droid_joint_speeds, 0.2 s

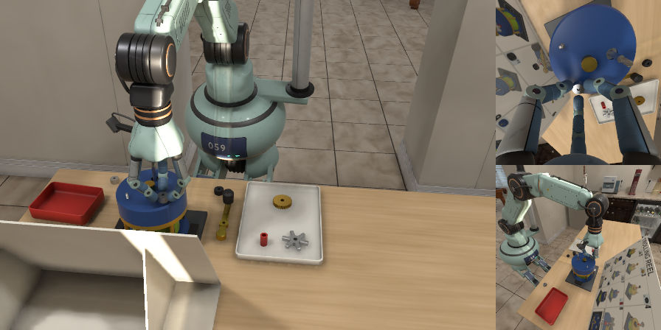R joints -5 32 61 -1 76 -132, 591 43 151, 0 -1 -100, -72 69 -1, 21, tips 0 -18 147, 17 8 146, -16 9 146. Torso joints 158. Base. Camera 1197 334 661, -80 -18 -57, -22 98 0

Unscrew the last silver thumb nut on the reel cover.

[0.00, 0.02, -0.04, 0.00, 0.05, 2.23, 0.84, 0.000, 0.000, 0.000, 0.000, 0.000, 0.000, 0.000, 0.000, 0.000, 0.000, 0.000, 0.000, 0.00]
